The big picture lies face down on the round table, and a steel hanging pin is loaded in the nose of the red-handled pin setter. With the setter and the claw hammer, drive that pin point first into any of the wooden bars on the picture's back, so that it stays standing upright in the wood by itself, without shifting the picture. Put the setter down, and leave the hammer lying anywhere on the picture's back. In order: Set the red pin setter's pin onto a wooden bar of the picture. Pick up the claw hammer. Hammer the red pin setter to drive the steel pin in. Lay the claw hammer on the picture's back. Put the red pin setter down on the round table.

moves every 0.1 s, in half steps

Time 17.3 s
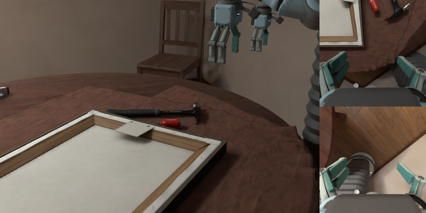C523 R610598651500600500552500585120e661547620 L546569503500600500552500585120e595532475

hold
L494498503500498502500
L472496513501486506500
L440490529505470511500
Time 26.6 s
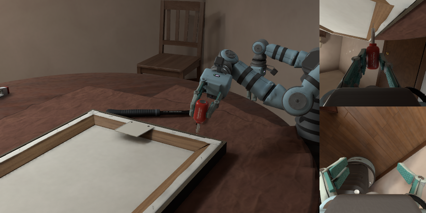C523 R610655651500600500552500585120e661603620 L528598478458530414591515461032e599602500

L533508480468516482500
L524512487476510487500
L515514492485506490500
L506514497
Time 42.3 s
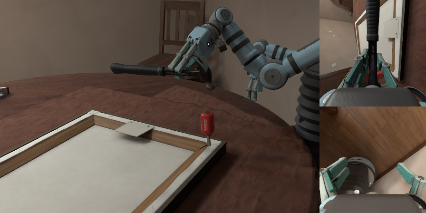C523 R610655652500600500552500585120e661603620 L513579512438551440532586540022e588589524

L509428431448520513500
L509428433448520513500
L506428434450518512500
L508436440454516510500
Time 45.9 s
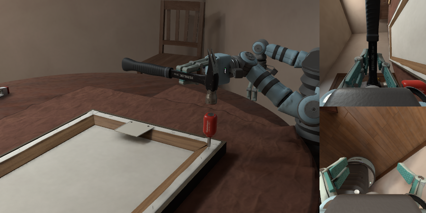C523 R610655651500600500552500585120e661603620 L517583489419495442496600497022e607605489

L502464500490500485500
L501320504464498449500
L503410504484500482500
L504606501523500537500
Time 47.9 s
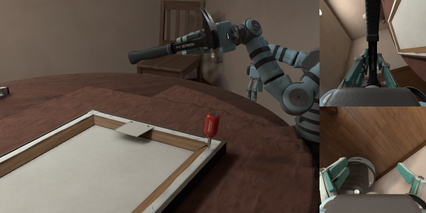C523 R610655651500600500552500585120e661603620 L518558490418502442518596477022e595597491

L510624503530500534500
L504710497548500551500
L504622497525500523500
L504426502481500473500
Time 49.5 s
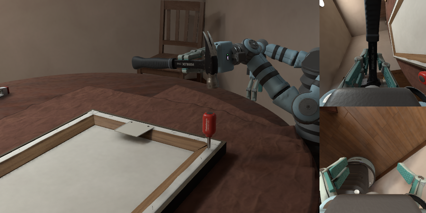C523 R610655651500600500552500585120e661603620 L518564490418500442514597481022e603603490

L505404505480502479500
L504472501
L500498498
L500500498
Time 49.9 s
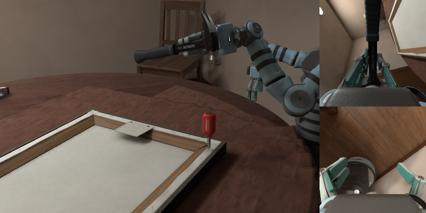C523 R610655651500600500552500585120e661603620 L519559490418502443519595476022e596598492

L505496507498500500500
L510492517
L508560517516500516500
L503668506543500540500
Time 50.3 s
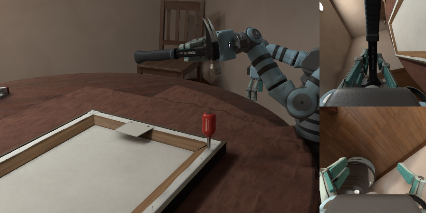C523 R610655652500600500552500585120e661603620 L520568493419499442509599486022e599602494

L504696499547502540500
L504526499504502501500
L502336500459498458500
L502374502475500477500
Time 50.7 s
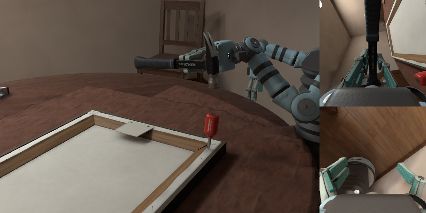C523 R610655651500600500552500585120e661603620 L519566493418502443514597483022e603604494

L504572502518500520500
L502682496543500544500
L502542496507502505500
L500348500463498461500
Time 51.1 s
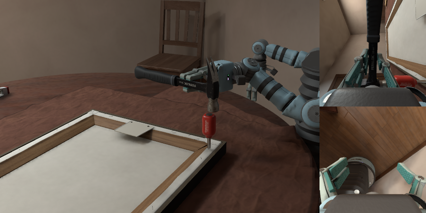C523 R610655651500600500552500585120e661604620 L519579492418500443506600492022e612609492

L501358504471500474500
L506548503512500518500
L504678497544498546500
L502558496513502510500
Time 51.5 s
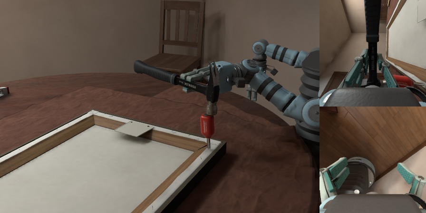C523 R610655652500600500552500585120e661603620 L520588493419496442496600498025e612609493

L500364500464500463500
L499296504455500460500
L505376505473502476500
L506458503
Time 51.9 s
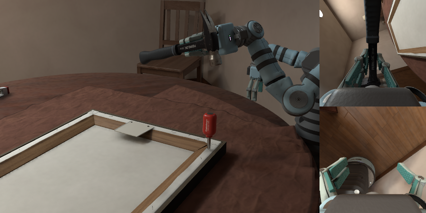C523 R610655652500600500552500585120e661603620 L520559493418503443521595475022e597600495

hold
hold
L500494500498498504500
L499508504501498510500
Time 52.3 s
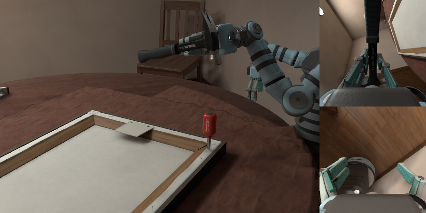C523 R610655651500600500552500585120e661603620 L519559493418500442518595476022e597600495

L499602504527498528500
L502706500555500545500
L504644497535502527500
L502442500484502482500
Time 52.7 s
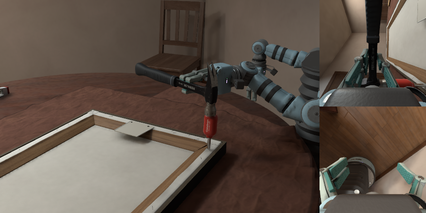C523 R610655651500600500552500585120e661603620 L519586493419495442496600497022e612610494

L501320504459500460500
L506456503491500495500
L504646499539498539500
L501634496530500530500
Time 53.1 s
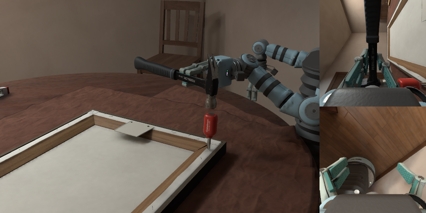C523 R611655652500600500552500585120e661603620 L519581493419496441498600496022e610608494

L500438498480500481500
L502318502459498460500
L505448505491500495500
L506646501539498539500
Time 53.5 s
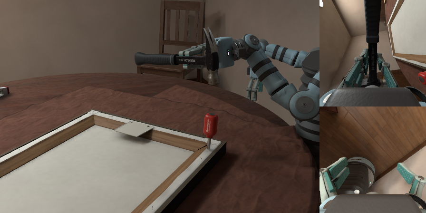C523 R611655652500600500552500585120e661603620 L519573494419498441504599490022e602604495

L502640496530500530500
L500448498482502482500
L500320502457500460500
L505446505489500494500
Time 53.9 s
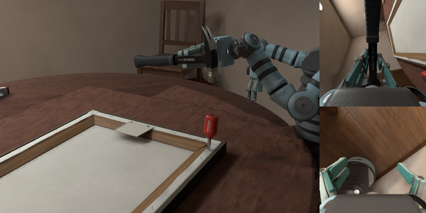C523 R610655651500600500552500585120e661603620 L519564493418500442513597482022e601603495

L506650501539498539500
L502642496
L500446498482502484500
L502322502457500460500
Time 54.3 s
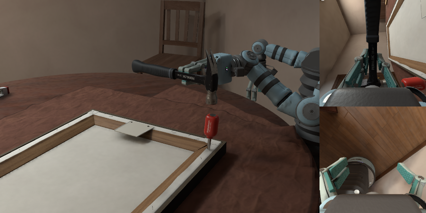C523 R610655651500600500552500585120e661603620 L519573493418500442509599488022e608608494

L506448503489500493500
L506648499537498539500
L502640496530500532500
L500446498482502482500
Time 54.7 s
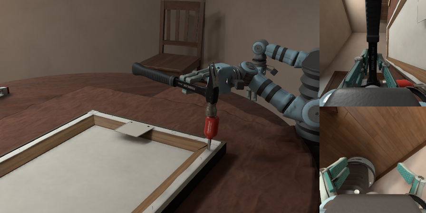C523 R610655651500600500552500585120e661604620 L519585493419497442499600497022e612610494

L500302502453500456500
L505338507459500473500
L506430503
L502490498495500505500
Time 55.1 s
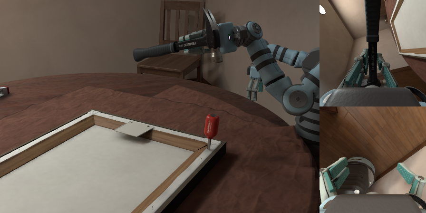C523 R610655652500600500552500585120e661603620 L519558494418499442516596475022e597600496

L499506496
L500502498498500500500
hold
hold
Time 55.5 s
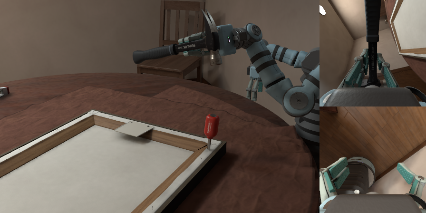C523 R610655651500600500552500585120e661603620 L519559493418499442517595475022e598601495

hold
hold
L502496500
hold
hold
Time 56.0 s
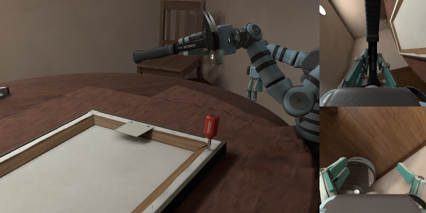C523 R610655651500600500552500585120e661603620 L519559493418499442517595475022e598601496

L504492499500500498500
L505510495506500497500
L505602495530498520500
L502702496553498545500
